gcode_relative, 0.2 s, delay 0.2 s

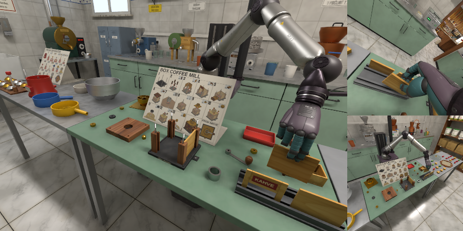R 552 426 148, 0 0 -100, 99 -17 0, 2, tips 16 39 124, 24 56 125, 6 56 125, -10 40 61, -19 36 57. Base. Camera 1013 303 419, -78 -43 -45, -50 86 4

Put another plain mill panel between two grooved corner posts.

G91 G1 X1.6 Y-49.8 Z14.1 A0.1 B0.0 C-8.8 S0.0
